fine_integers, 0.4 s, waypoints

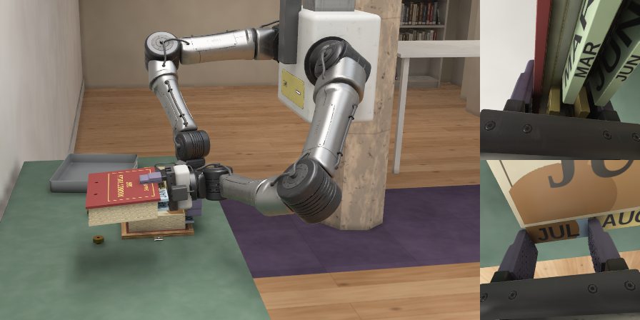R 365 34 861, 0 0 -100, -3 -100 0, 61. L 502 219 980, 100 -2 -7, -7 0 -100, 47. Base. Camera 607 1696 1519, -21 -93 -30, -98 21 2
36455,3399,86118,-31394,410,-44,6123,50156,21895,97990,-12493,12756,-11915,4741,0,0,0

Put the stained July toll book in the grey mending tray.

36737,3394,88214,-31392,408,-32,5150,50252,21925,98253,-12323,12614,-11996,759,0,15,-1
